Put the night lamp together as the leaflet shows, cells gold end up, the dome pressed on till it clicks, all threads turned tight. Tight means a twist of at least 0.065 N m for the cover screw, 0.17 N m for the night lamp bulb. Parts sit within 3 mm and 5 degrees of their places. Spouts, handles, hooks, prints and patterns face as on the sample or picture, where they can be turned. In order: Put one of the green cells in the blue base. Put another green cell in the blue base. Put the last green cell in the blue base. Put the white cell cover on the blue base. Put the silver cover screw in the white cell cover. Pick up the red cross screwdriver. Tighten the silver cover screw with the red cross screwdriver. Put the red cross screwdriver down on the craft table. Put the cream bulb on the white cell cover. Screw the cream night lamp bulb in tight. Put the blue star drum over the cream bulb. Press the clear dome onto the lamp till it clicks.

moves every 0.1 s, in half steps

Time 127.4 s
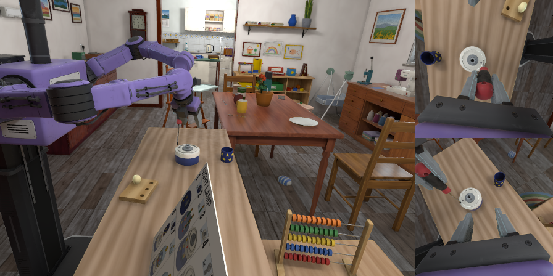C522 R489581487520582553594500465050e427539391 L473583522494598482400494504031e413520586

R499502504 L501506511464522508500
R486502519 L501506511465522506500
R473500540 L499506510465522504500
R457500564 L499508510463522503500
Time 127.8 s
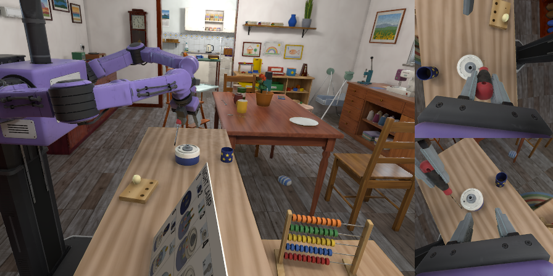C522 R487581490520582553594500465050e428538392 L473584524486591462402493520031e411527591

R445500583 L500508513462520501500
R438500592 L500506513464518501500
R437500594 L501504511468516501500
R443504589 L498502506479510500500
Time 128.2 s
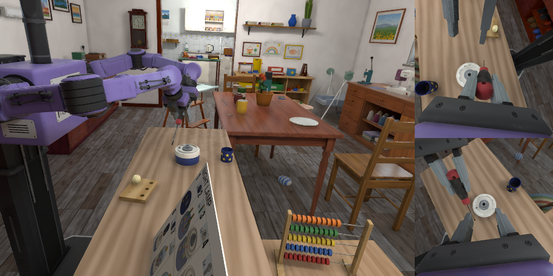C522 R478581504520583553594500465050e430536401 L473585526480582446405498532031e410533595

R454512580 L499502502
R473524567
R490538553
R502544540
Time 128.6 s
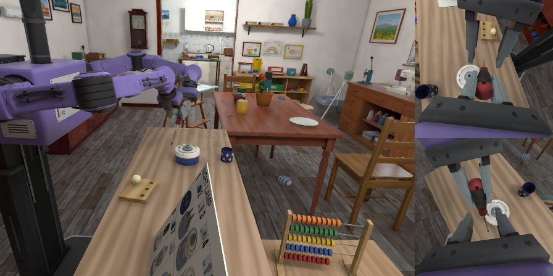C522 R471585519520583553594500465050e432537411 L473585526479578441406500534031e410534595

R508540530
R505524516
hold
hold
